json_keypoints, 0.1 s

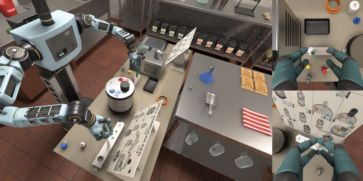R 580 -288 1007, 43 19 -88, 40 -92 0, 0, tips 18 -7 130, 19 6 130, -19 14 131, -19 -12 131. L 476 300 953, 34 0 -94, -1 -100 0, 50, tips 19 33 131, 19 -32 131, -19 -32 131, -19 32 131. Base. Camera 780 -489 1682, -22 59 -78, 90 42 7
{"right": {"points": [528.8, -310.5, 1112.7, 576.0, -278.6, 1006.6, 584.0, -296.9, 1006.5], "thumb": [18.5, -7.1, 130.3], "index": [18.6, 6.1, 130.3], "middle": [-18.6, 13.9, 130.9], "ring": [-18.6, -11.5, 131.3]}, "left": {"points": [435.4, 300.7, 1065.6, 476.0, 265.6, 952.8, 476.8, 335.1, 952.8], "thumb": [18.6, 33.4, 131.4], "index": [18.6, -32.3, 130.7], "middle": [-18.6, -32.3, 130.7], "ring": [-18.6, 32.2, 130.7]}, "base": [0.0, 0.0, 0.000]}

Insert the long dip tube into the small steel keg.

{"right": {"points": [530.0, -310.6, 1142.0, 577.2, -278.7, 1035.9, 585.2, -297.0, 1035.8], "thumb": [18.5, -5.4, 129.4], "index": [18.6, 3.0, 128.9], "middle": [-18.6, 8.4, 128.8], "ring": [-18.6, -5.5, 128.5]}, "left": {"points": [435.4, 300.7, 1065.6, 476.0, 265.4, 952.9, 476.8, 334.9, 952.8], "index": [18.6, -32.7, 130.7], "middle": [-18.6, -32.7, 130.7], "ring": [-18.6, 32.6, 130.7]}, "base": [-0.1, 0.0, 0.000]}
